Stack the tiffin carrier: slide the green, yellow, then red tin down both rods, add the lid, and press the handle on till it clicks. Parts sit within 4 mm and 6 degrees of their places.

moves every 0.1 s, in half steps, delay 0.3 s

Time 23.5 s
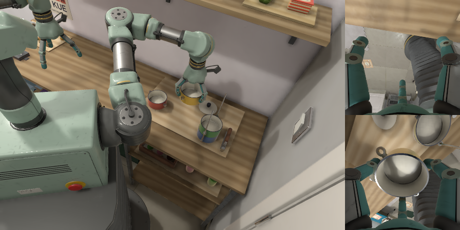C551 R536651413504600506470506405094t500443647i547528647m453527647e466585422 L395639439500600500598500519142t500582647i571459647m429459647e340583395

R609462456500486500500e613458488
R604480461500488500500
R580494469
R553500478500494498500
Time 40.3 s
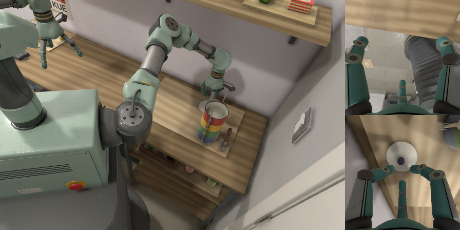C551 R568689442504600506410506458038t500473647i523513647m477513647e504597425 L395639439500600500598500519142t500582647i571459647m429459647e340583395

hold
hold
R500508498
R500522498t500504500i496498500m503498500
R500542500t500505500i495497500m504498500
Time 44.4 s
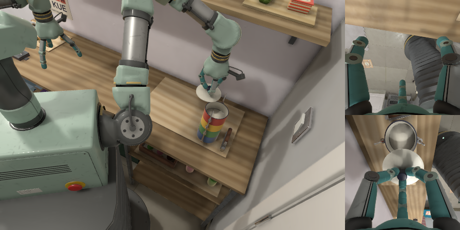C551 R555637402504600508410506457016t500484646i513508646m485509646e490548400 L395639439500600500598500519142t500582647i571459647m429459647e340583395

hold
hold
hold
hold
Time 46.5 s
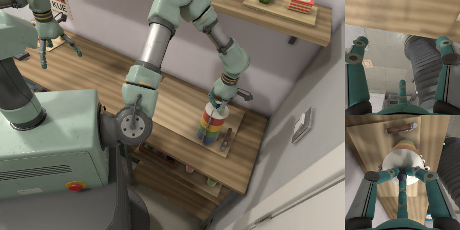C551 R564657399503600506410505457016t500484646i513508646m485509646e506556405 L395639439500600500598500519142t500582647i571459647m429459647e340583395

R498494498t500498500i502501500m498501500
R498482498t500497500i503501500m497502500
R499470496t500496500i503502500m497502500
R504458489500504500500t500494500i507504500m495503500
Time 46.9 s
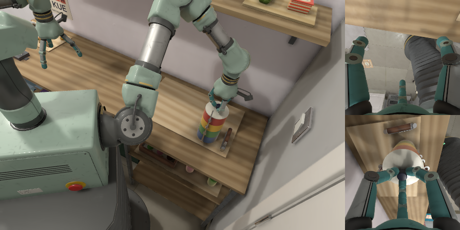C551 R564657399503600506410505457019t500482646i514508646m484509646e506556405 L395639439500600500598500519142t500582647i571459647m429459647e340583395

R513456476500510502500t500496500i504503500m497502500
R535468456498524508500t500492500i508505500m493504500
R558486436498538512500
R581508432497554516500
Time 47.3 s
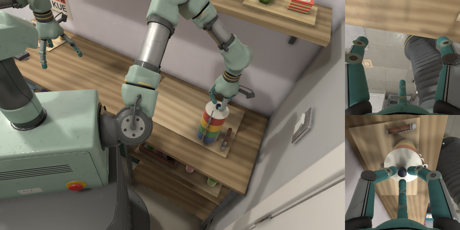C551 R564652398503600506409505458029t500477646i519511646m480511646e505555404 L395639439500600500598500518142t500582647i571459647m429459647e340583395

R592528439496564520500
R585554460498570522500t500499500
R570576477500570520500
R544602496503564517500
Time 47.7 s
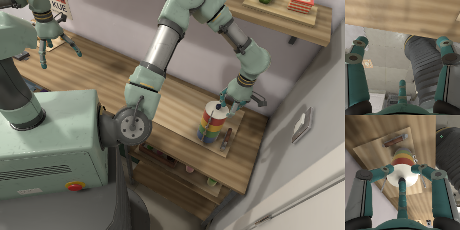C551 R574651389497600505402498480042t500471646i525515646m475515646e515556401 L395639439500600500598500518142t500582647i571459647m429459647e340583395

R523618509505554515500
R507622516506544511500
R500614518504534509500
R500586518503524505500e527562507
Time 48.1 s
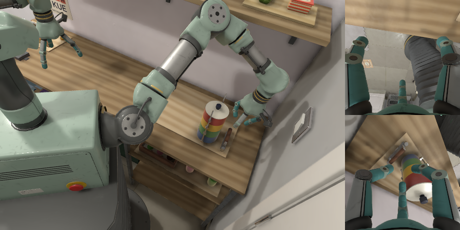C551 R586668386486599509404485523043t500470646i526515646m474515646e536574401 L395639439500600500598500519142t500582647i571459647m429459647e340583395

R501556516502516502500
R500526510502508500500
hold
hold
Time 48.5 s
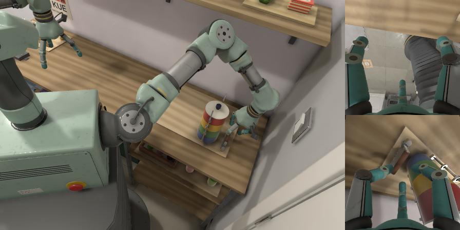C551 R586684390483598513410480539043t500470646i526515646m474515646e543586402 L395639439500600500598500519142t500582647i571459647m429459647e340583395

hold
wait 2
R498508500
R495522503t500504500i497498500m503498500
R491542504t500505500i496498500m504498500
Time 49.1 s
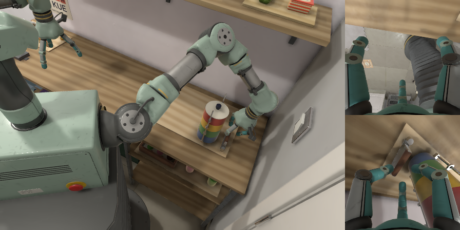C551 R586686390484598514411480540043t500470646i526515646m474515646e543587402 L395639439500600500598500519142t500582647i571459647m429459647e340583395

R489554506i496498500
R489552504t500504500i496498500m504498500
R491542502t500502499i497498499m502499499
R494524501t500506498i493496497m507496497
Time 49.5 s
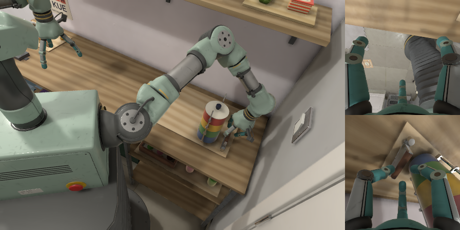C551 R585692391484598514411480540036t500474646i523513646m477513646e544591403 L395639439500600500598500519142t500582647i571459647m429459647e340583395

R496510499500500500500t500501500i499499500m501499500
Rt500504499i495497498m505497498
Rt500507498i491494497m508495497
Rt500509496i489493495m511494495
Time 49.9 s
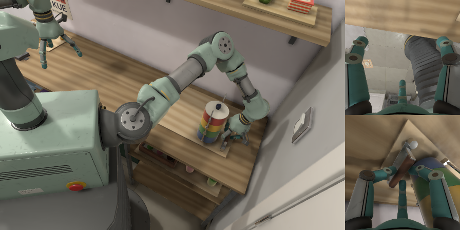C551 R584698392484598514411479540026t500478645i518511645m482511645e545595404 L395639439500600500598500518142t500582647i571459647m429459647e340583395

R498494498t500509497m510494496
R500484498t500510497
R499466494i492493496m506494497
R499440484500502500500i491493495m507494496
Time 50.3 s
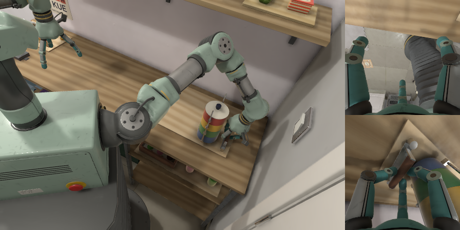C551 R584698392484598513411479540021t500480645i515510644m485510644e545595404 L395639439500600500598500519142t500582647i571459647m429459647e340583395

R498414471t500509496i491493496
R494390460500504500500
R493374456500506498500
R488366467498508498500
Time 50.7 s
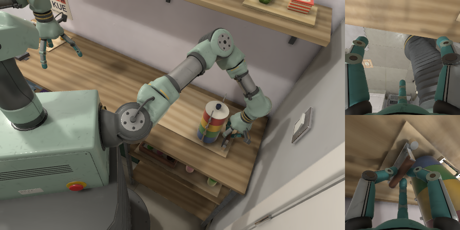C551 R584690390484598513411480541019t500480646i514510644m487509644e543589403 L395639439500600500598500519142t500582647i571459647m429459647e340583395

R485362483498508498500
R480362500498508498500
R475362511498510498500e433422497
R470362516498510498500
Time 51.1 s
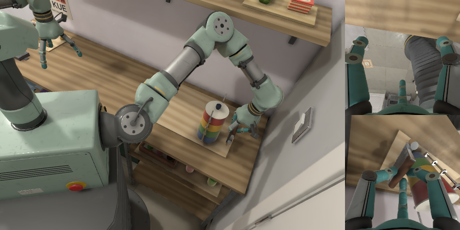C551 R583669385486598514412481544019t500480646i513510645m487509644e537575402 L395639439500600500598500519142t500582647i571459647m429459647e340583395

R464366519498510500500
R455382524498508500500
R446406534498508500500
R432438546500508498500
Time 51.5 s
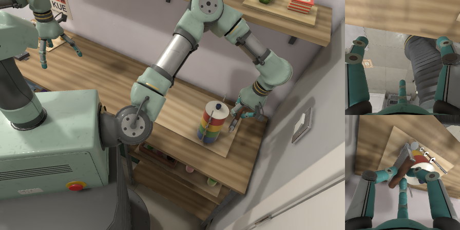C551 R579645387488598514415483549018t500480646i513510645m487509644e524562401 L395639439500600500598500519142t500582647i571459647m429459647e340583395

R424468554500506498500
R433488548500506500500i493492495m506495497
R451498533
R473500515500502500500
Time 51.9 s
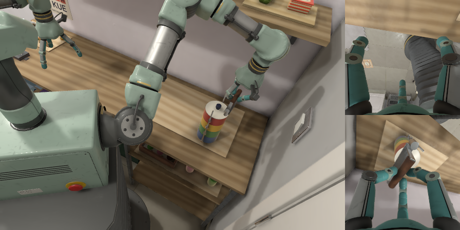C551 R570633393490599514417484553018t500480646i513510645m487509644e513557403 L395639439500600500598500518142t500582647i571459647m429459647e340583395

hold
hold
hold
hold
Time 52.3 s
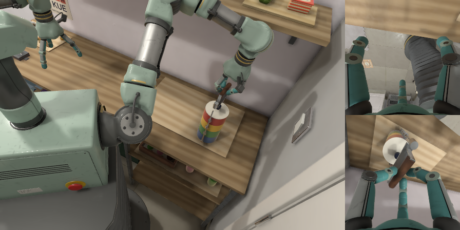C551 R562633400490599513418484555018t500480646i513509644m487509644e503558407 L395639440500600500598500519142t500582647i571459647m429459647e340583395

hold
hold
hold
R498496498m505494497
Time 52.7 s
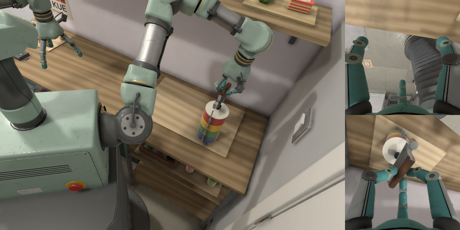C551 R562633400490599514418484555018t500480646i513509644m488509644e502558407 L395639439500600500598500518142t500582647i571459647m429459647e340583395

hold
hold
R496504497502500498500
R495512495505500495500
R495518495
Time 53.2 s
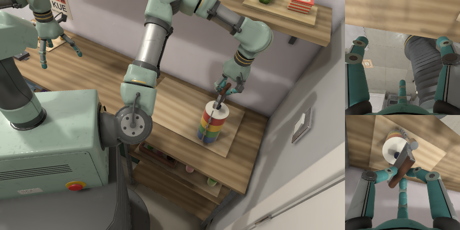C551 R562633400490599514418484555018t500479646i513509644m487509644e502558407 L395639439500600500598500519142t500582647i571459647m429459647e340583395

R497518495t500510495i494491495
R499516496502500498500
R499516496
R499518496t500510496i492495496m506495497
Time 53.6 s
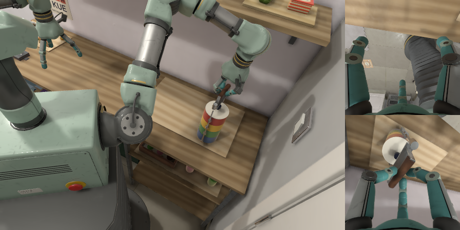C551 R562635400492598515418485555018t500479646i513509644m487509644e502558408 L395639439500600500598500519142t500582647i571459647m429459647e340583395

R498520498
R498520498
R498520498
hold
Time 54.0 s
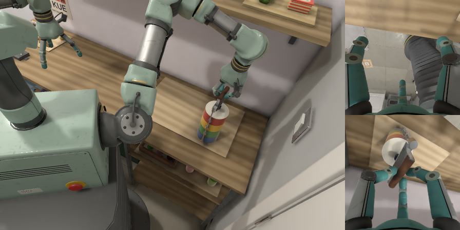C551 R562639399493598516417485554018t500479646i513509644m488508644e503561410 L395639439500600500598500519142t500582647i571459647m429459647e340583395

hold
Ri494493496m507495496
hold
hold
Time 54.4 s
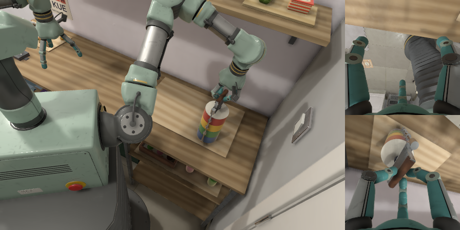C551 R562643399493598516417485554018t500480646i512509644m488509644e503563411 L395639439500600500598500518142t500582647i571459647m429459647e340583395

Rt500505498i497497498m503497498
Rt500501500i499500500m499500500
R498494498t500499500i501501500m498501500
Rt500497500i502501500m497501500
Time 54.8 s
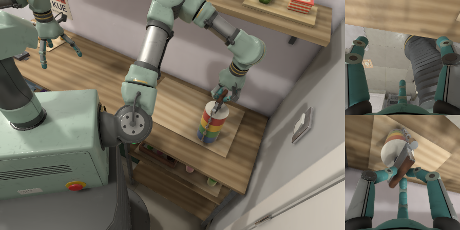C551 R562643399493598516417485554018t500479646i513509644m488509644e503563411 L395639439500600500598500519142t500582647i571459647m429459647e340583395

R499488496t500496500i503502500m497501500
R499482494498500498500i503501500
R499476494494502491500i504502501m496502501
R499472494487502483500t500504500i501498502m498499503
R499474496485502481500t500505500
